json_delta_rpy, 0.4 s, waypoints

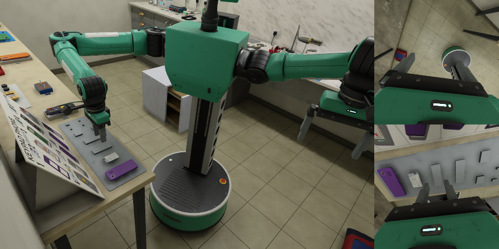R 540 -211 935, 0 0 -100, -36 -93 0, 40. L 513 498 1190, 0 0 -100, 0 -100 0, 110. Base. Camera 1050 346 1521, -75 -30 -58, -43 90 9

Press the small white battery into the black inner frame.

{"right": {"position": {"x": 25.7, "y": 63.0, "z": -31.5}, "rotation": {"roll": 0.4, "pitch": 0.1, "yaw": -0.3}}, "left": {"position": {"x": -0.3, "y": 0.6, "z": -0.2}, "rotation": {"roll": 0.0, "pitch": -0.1, "yaw": 0.0}}, "base": {"forward": 0.0, "left": -0.1, "turn_left": 0.0}}
